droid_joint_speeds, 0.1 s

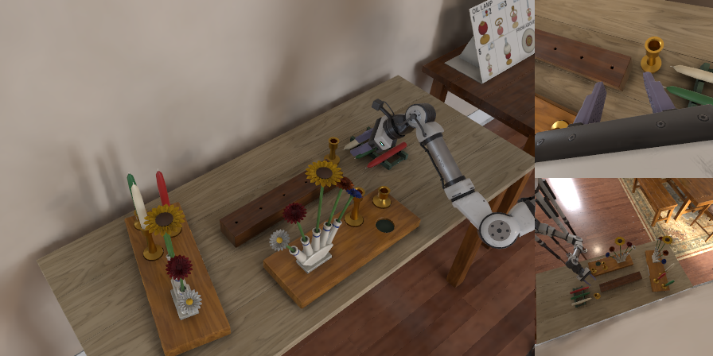R joints -73 55 62 101 152 84 -36, 814 338 157, 59 37 -71, 53 -85 0, 54. Torso joints 628. Base. Camera 56 1245 1202, 56 -42 -72, -60 -80 -1

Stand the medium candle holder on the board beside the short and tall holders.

[0.54, 0.11, 0.09, -0.67, 0.17, -0.36, -0.26, 0.51, 0.001, 0.000, 0.000, 0.00]
